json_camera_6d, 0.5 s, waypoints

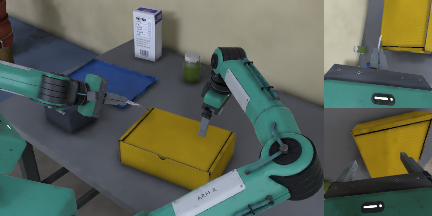R 142 38 1152, -15 76 63, -48 51 -72, 110. L -117 -22 1163, 78 13 62, -28 95 15, 0. Base. Camera 838, 0 -82 -57
{"right": {"position": [0.142, 0.038, 1.152], "rotation": [0.864, 0.410, -0.292, -0.481, 0.505, -0.716], "gripper": 0.110}, "left": {"position": [-0.117, -0.022, 1.163], "rotation": [0.565, 0.287, -0.773, -0.276, 0.949, 0.151], "gripper": 0.000}, "base": [0.000, 0.000, 0.000]}

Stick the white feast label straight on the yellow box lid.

{"right": {"position": [0.142, 0.038, 1.151], "rotation": [0.864, 0.410, -0.292, -0.482, 0.505, -0.717], "gripper": 0.110}, "left": {"position": [0.031, 0.032, 1.118], "rotation": [0.615, 0.258, -0.745, -0.242, 0.961, 0.134], "gripper": 0.000}, "base": [0.000, 0.000, 0.000]}
